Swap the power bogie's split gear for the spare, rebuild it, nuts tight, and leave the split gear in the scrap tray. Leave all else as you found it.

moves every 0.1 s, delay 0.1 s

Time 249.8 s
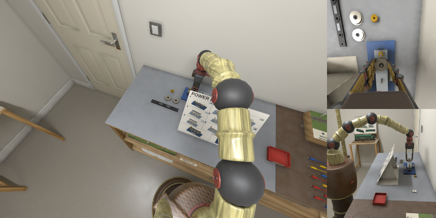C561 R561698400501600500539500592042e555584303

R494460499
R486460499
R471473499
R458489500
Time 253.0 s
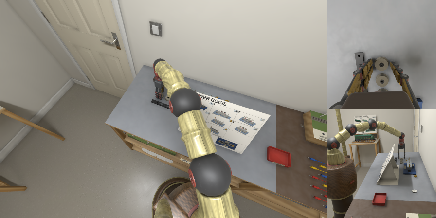C561 R499713401500600500539500592059e524602307

R528472499
R542472500
R550475500
R554477499
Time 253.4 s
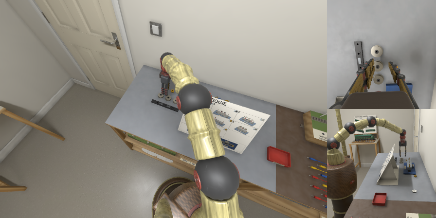C561 R509703401500600500539500592047e530593305

R554479500
R553479500
R553480500
R551482499
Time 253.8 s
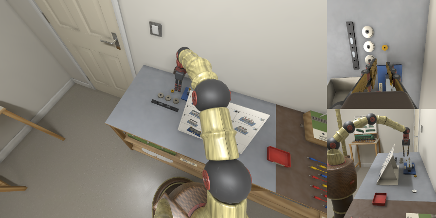C561 R534694402500600500539500592030e541587304

R546486499
R534490499
R522495499
R510498498
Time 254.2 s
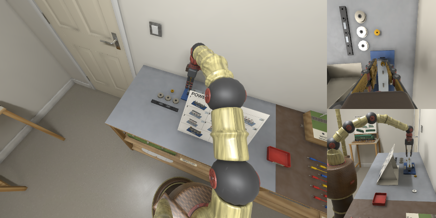C561 R549690403500600500539500592030e550584303

hold
hold
R500498498
R500499498
R500506498
